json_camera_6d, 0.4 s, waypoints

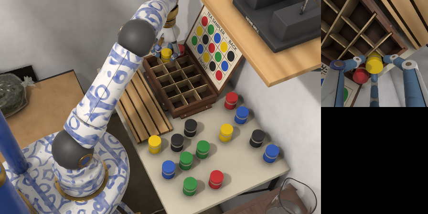R 22 -198 1517, 1 58 82, -64 -62 44, 49, tips 0 -33 147, 28 16 146, -28 16 147. Base. Camera 2054, 1 -57 -82
{"arm": {"position": [0.022, -0.198, 1.517], "rotation": [-0.766, 0.528, -0.366, -0.642, -0.624, 0.444], "gripper": 0.049, "thumb": [0.000, -0.033, 0.147], "index": [0.028, 0.016, 0.146], "middle": [-0.028, 0.016, 0.147]}, "base": [0.000, 0.000, 0.000]}

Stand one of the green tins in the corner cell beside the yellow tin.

{"arm": {"position": [0.028, -0.201, 1.480], "rotation": [-0.766, 0.528, -0.366, -0.642, -0.624, 0.444], "gripper": 0.049, "thumb": [0.000, -0.032, 0.147], "index": [0.028, 0.016, 0.146], "middle": [-0.029, 0.016, 0.147]}, "base": [0.000, 0.000, 0.000]}
